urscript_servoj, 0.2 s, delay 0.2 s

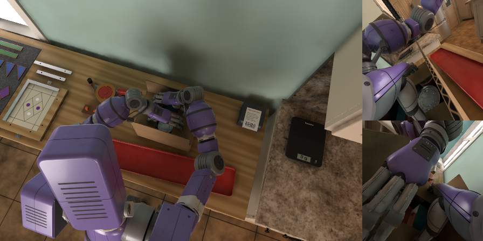R joints 78 14 -48 66 76 -80 -53, 554 1 131, 0 0 -100, 3 100 0, 96, tips 16 -37 106, 21 130 107, 4 131 107, -13 131 104. L joints 65 26 -45 96 78 -76 -40, 461 -5 140, 0 -13 -99, -3 99 -13, 96, tips 14 36 106, 21 -130 107, 4 -130 108, -13 -131 104. Torso joints 478. Base. Camera 132 -187 1219, 33 10 -94, 31 -95 1
servoj([1.3597, 0.2480, -0.8304, 1.1528, 1.3320, -1.3989, -0.9179]) # right
rq_move(0) # right
set_thumb([0.016, -0.037, 0.106]) # right
set_index([0.021, 0.130, 0.107]) # right
set_middle([0.004, 0.131, 0.107]) # right
set_ring([-0.013, 0.131, 0.104]) # right
servoj([1.1278, 0.4470, -0.7783, 1.6823, 1.3674, -1.3317, -0.6929]) # left
rq_move(0) # left
set_thumb([0.014, 0.036, 0.106]) # left
set_index([0.021, -0.130, 0.107]) # left
set_middle([0.004, -0.130, 0.108]) # left
set_ring([-0.013, -0.131, 0.104]) # left
set_torso([0.478])
set_base([0.000, 0.000, 0.0000])

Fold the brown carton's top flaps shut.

servoj([1.3534, 0.2516, -0.8280, 1.1503, 1.3348, -1.3961, -0.9253]) # right
set_thumb([0.016, -0.036, 0.107]) # right
set_index([0.021, 0.129, 0.107]) # right
set_middle([0.004, 0.130, 0.108]) # right
servoj([1.1576, 0.5130, -0.7466, 1.7678, 1.4021, -1.4004, -0.6293]) # left
set_thumb([0.015, 0.036, 0.107]) # left
set_index([0.022, -0.130, 0.107]) # left
set_ring([-0.013, -0.130, 0.105]) # left
set_base([0.000, 0.000, -0.0001])
